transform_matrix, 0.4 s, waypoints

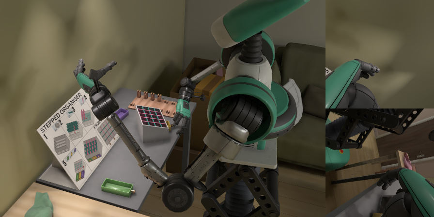R 294 -343 806, 41 31 -86, -45 89 10, 68, tips 15 5 125, 23 88 125, 7 88 125, -10 41 65, -22 40 58. L 500 75 1333, -4 -98 17, -99 7 13, 96, tips 15 12 123, 21 -106 124, 4 -106 125, -13 -107 122, -28 -104 102. Base. Camera 41 1158 1920, 18 -82 -55, -98 -22 1
right matrix: -0.792 -0.451 0.411 0.294 -0.347 0.887 0.306 -0.343 -0.502 0.100 -0.859 0.806; gripper: 0.068; thumb: 0.015 0.005 0.125; index: 0.023 0.088 0.125; middle: 0.007 0.088 0.125; ring: -0.010 0.041 0.065; little: -0.022 0.040 0.058
left matrix: 0.138 -0.989 -0.043 0.500 0.167 0.066 -0.984 0.075 0.976 0.129 0.174 1.333; gripper: 0.096; thumb: 0.015 0.012 0.123; index: 0.021 -0.106 0.124; middle: 0.004 -0.106 0.125; ring: -0.013 -0.107 0.122; little: -0.028 -0.104 0.102
base: 0.000 0.000 0.000

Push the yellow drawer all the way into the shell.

right matrix: -0.792 -0.452 0.410 0.317 -0.347 0.886 0.307 -0.330 -0.502 0.101 -0.859 0.807; thumb: 0.015 0.006 0.125; ring: -0.010 0.040 0.066; little: -0.021 0.039 0.060
